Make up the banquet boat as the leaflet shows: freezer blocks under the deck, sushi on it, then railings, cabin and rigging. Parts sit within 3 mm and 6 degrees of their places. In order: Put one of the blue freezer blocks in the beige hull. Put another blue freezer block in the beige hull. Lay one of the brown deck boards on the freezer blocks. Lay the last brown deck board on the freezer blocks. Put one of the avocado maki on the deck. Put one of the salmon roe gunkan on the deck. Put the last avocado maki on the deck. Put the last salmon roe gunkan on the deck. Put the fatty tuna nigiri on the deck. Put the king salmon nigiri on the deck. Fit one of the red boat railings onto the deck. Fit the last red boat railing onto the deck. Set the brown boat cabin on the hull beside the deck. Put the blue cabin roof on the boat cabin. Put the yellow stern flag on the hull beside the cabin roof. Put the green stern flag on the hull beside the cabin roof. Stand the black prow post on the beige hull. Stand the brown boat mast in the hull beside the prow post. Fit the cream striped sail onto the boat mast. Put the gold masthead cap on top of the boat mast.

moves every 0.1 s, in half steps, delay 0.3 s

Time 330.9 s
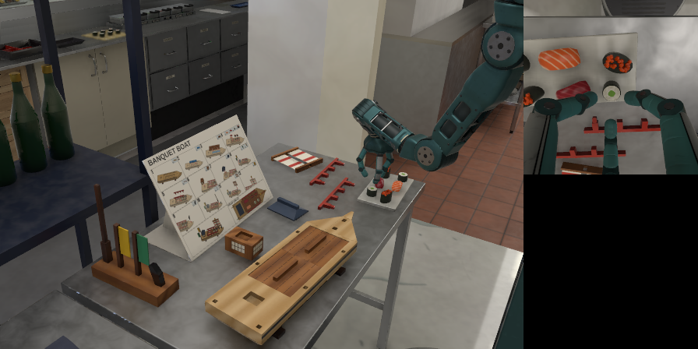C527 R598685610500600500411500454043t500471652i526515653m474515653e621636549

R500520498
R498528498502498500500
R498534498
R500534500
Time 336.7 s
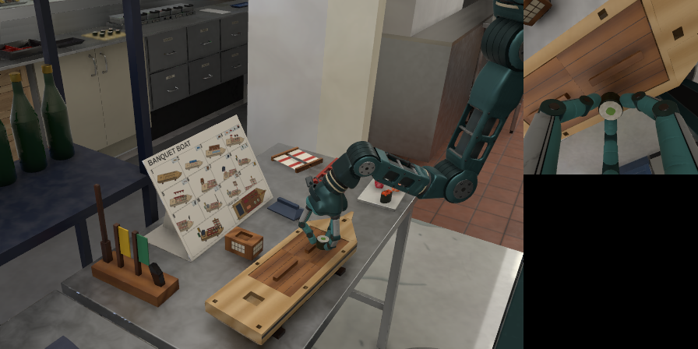C527 R544678505500600500599500488029t500476652i520512652m481511652e622640517

R502518500i495496498m505496498
R500514500i495496498
R500510500i495496498
R500506500i496496498
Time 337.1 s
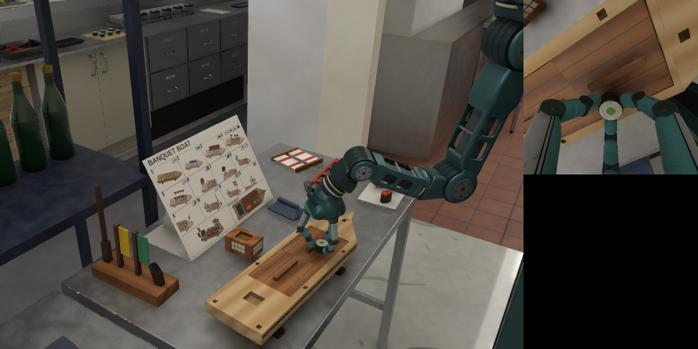C527 R543681506501600500599499488030t500476652i520512653m481511652e622640518

R500504500i496496498
Ri496496498
Ri495496498
R500500500i495496498
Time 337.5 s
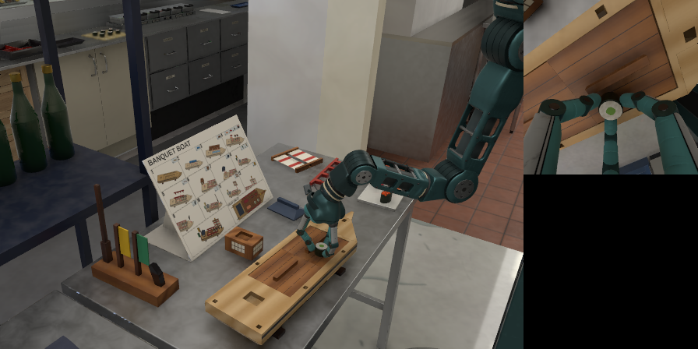C527 R543684506501600500599499488029t500476652i520512653m481511653e623640518

Ri495496498
Ri495496498
Rt500502499i498498499m503498499
Rt500499500i499500500m501500500
Ri501501500m499500500
Rt500498500i501501500m499501500
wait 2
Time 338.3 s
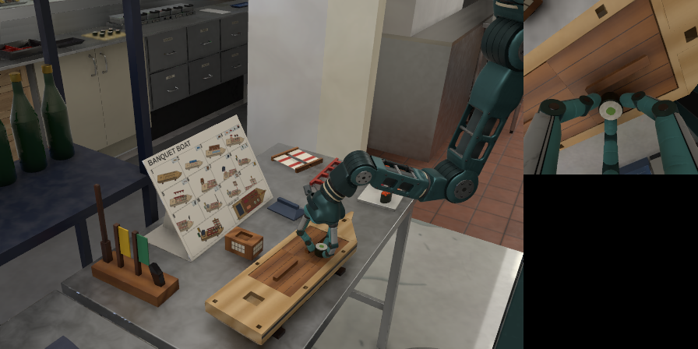C527 R543684506501600500599499488030t500476652i520512653m480511653e623640518

hold
R500492500
R500480502t500498501
R500462504
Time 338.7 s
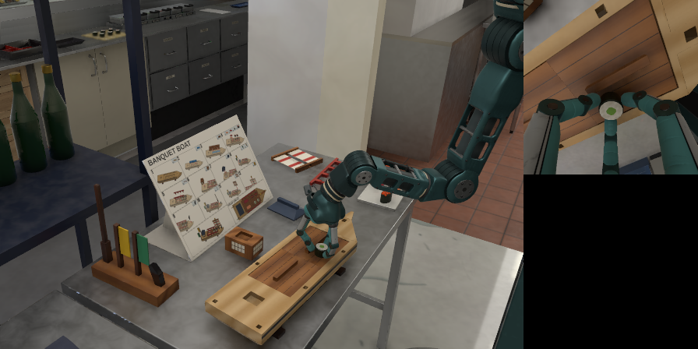C527 R543684506501600500599499488033t500475652i522513653m479512653e623640518

R506452510500504498500t500501501i501501500m499501500
R523458538500514496500t500501500
R541472573500524492500
R556488597498534488500
